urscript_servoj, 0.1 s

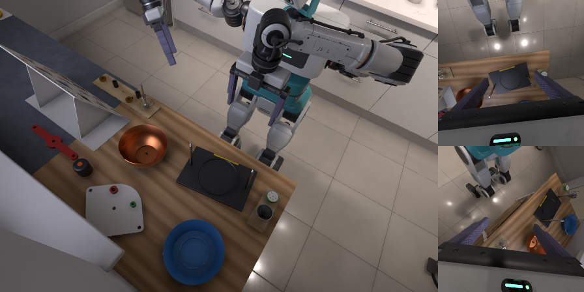R joints 57 92 -29 114 -54 98 -99, 329 -337 1040, 7 45 -89, 74 57 35, 128. L joints 127 15 -98 80 124 -98 65, 438 44 1096, 0 0 -100, 0 100 0, 128. Torso joints 299. Base. Camera 921 181 1647, -49 -22 -84, -53 84 8
servoj([0.9867, 1.6137, -0.5010, 1.9883, -0.9426, 1.7069, -1.7360]) # right
rq_move(0) # right
servoj([2.2097, 0.2681, -1.7176, 1.3979, 2.1708, -1.7078, 1.1258]) # left
rq_move(0) # left
set_torso([0.299])
set_base([0.000, 0.000, 0.0000])

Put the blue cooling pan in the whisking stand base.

servoj([1.0647, 1.5111, -0.5769, 1.9780, -0.9679, 1.7251, -1.6177]) # right
servoj([2.2083, 0.2685, -1.7185, 1.4000, 2.1701, -1.7060, 1.1265]) # left
set_torso([0.300])
